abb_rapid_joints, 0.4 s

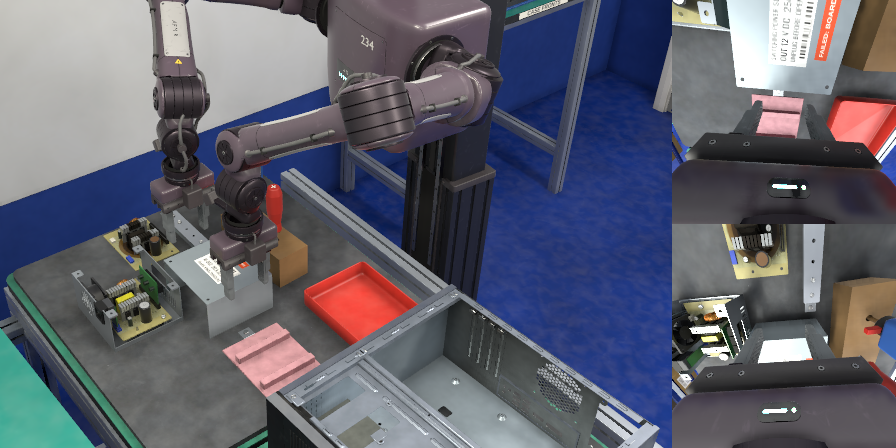R joints 103 23 -116 100 -67 8 70, 463 -80 112, 0 0 -100, -99 -10 0, 60. L joints 113 26 -129 109 -57 10 85, 441 117 110, 0 0 -100, -99 -10 0, 61. Torso joints 750. Base. Camera 979 1225 1183, -43 -66 -61, -84 54 2
T_ROB_R: MoveAbsJ [102.7,22.6,-116.3,99.6,-67.1,7.9,69.9], vmax, fine, tool0;
T_ROB_R: g_MoveTo 60.2;
T_ROB_L: MoveAbsJ [112.6,25.5,-128.9,108.9,-56.6,10.4,85.4], vmax, fine, tool0;
T_ROB_L: g_MoveTo 60.9;
Set_torso [749.6];
Set_base [0.0,0.0,0.0];

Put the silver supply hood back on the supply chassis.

T_ROB_R: MoveAbsJ [102.2,22.6,-116.4,99.5,-66.7,7.4,69.7], vmax, fine, tool0;
T_ROB_L: MoveAbsJ [112.3,25.6,-129.1,108.6,-56.3,10.0,84.9], vmax, fine, tool0;
Set_base [0.0,-0.2,0.0];
